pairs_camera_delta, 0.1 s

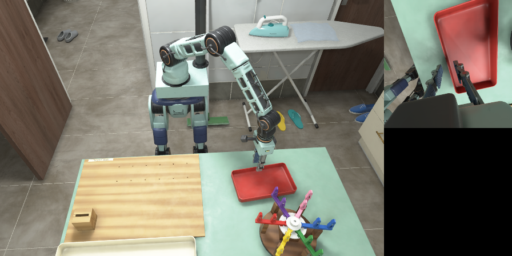R 299 161 1291, 2 68 74, 17 72 -67, 36. Base. Camera 1131, -2 -67 -74

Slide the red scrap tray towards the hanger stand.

position x=-1 y=-27 z=-29 rotation rx=+0.1 ry=-0.1 rz=+0.1 | base forward=+0 left=+0 turn_left=+0.0
